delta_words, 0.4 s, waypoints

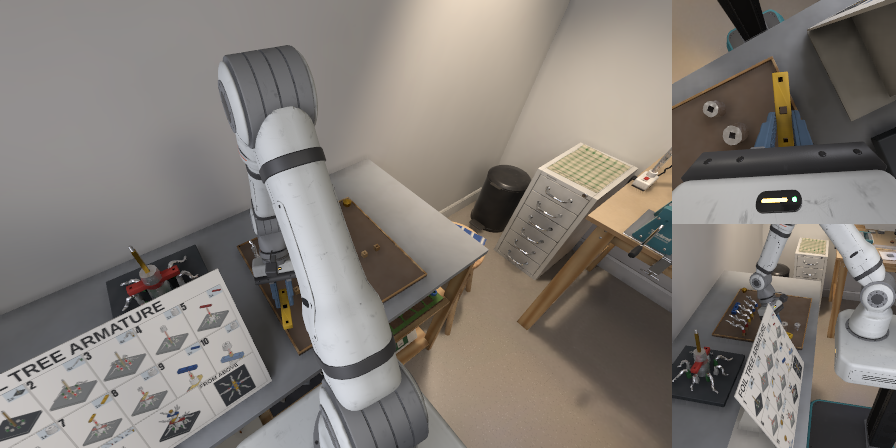R -128 710 419, 9 92 -38, -98 1 -22, 21. Base. Camera 781, 0 72 69, 100 0 0

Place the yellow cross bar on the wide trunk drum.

R left 132 up 75 away 40 tipnear 1 ccw 8 close 6 B500500500
